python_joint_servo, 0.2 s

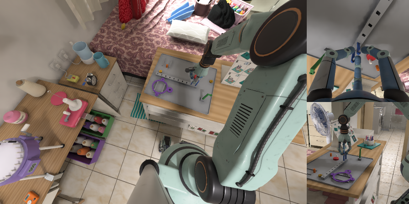R joints -6 34 99 -1 40 12, 497 54 91, -1 0 -100, 100 -9 -1, 19, tips 0 -18 146, 15 9 146, -15 9 147. Torso joints 280. Base. Camera 26 225 704, 35 10 -93, 26 -96 0
arm.servo_j([-0.104, 0.585, 1.728, -0.019, 0.702, 0.208])
arm.gripper.move(0.019)
arm.move_thumb(0.000, -0.018, 0.146)
arm.move_index(0.015, 0.009, 0.146)
arm.move_middle(-0.015, 0.009, 0.147)
torso.move(0.280)
base.move(0.000, 0.000, 0.000)

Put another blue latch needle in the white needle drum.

arm.servo_j([-0.103, 0.619, 1.732, -0.020, 0.663, 0.208])
arm.move_middle(-0.016, 0.009, 0.147)
